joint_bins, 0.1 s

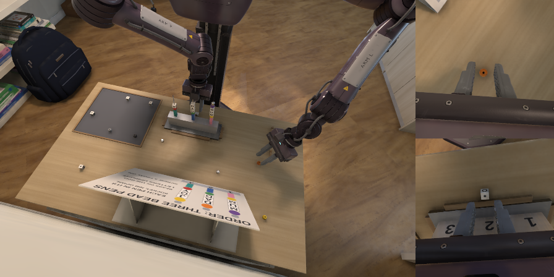R joints 86 -3 -127 111 -59 -23 -157, 269 9 115, 12 0 -99, 3 100 0, 28. L joints 81 73 -124 98 -24 10 -127, 441 309 117, 25 -43 -87, -87 -50 1, 28. Torso joints 737. Base. Camera 799 142 786, -50 -7 -86, -22 97 5

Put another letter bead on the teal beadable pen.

127 128 127 127 129 127 127 65 128 128 128 128 128 128 128 65 128 128 128 128
